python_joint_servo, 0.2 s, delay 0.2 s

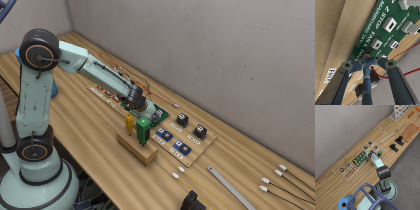R joints 28 4 124 50 22 -70, 435 -170 906, 49 -1 -87, 87 2 49, 2, tips 0 -3 144, 10 4 144, -12 5 144. Torso joints 153. Base. Camera -97 -662 1679, 55 48 -69, 69 -73 4
arm.servo_j([0.484, 0.062, 2.160, 0.870, 0.392, -1.228])
arm.gripper.move(0.002)
arm.move_thumb(0.000, -0.003, 0.144)
arm.move_index(0.010, 0.004, 0.144)
arm.move_middle(-0.012, 0.005, 0.144)
torso.move(0.153)
base.move(0.000, 0.000, 0.000)

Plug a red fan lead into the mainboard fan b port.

arm.servo_j([0.497, 0.066, 2.199, 1.095, 0.367, -1.458])
arm.gripper.move(0.004)
arm.move_thumb(0.000, 0.001, 0.142)
arm.move_index(-0.015, -0.004, 0.127)
arm.move_middle(0.012, -0.003, 0.129)
